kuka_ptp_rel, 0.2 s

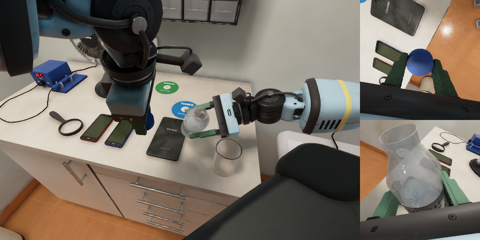R joints -68 92 71 126 -21 19 -117, 440 -247 134, 49 82 -29, 82 -31 49, 62. L joints 157 -5 -111 91 -56 65 140, 414 -107 238, 23 -7 -97, -80 55 -23, 40. Torso joints 448. Camera 161 -42 472, 63 -37 -68, -51 -86 0

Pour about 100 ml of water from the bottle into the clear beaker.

R: PTP_REL {A1 1.53, A2 -5.20, A3 -1.38, A4 -3.22, A5 5.90, A6 5.83, A7 -14.84}
R: GRIP(54.9)
L: PTP_REL {A1 0.73, A2 0.24, A3 0.42, A4 0.02, A5 0.16, A6 0.47, A7 -0.01}
L: GRIP(1.0)
SET_torso({t1 -3.4})
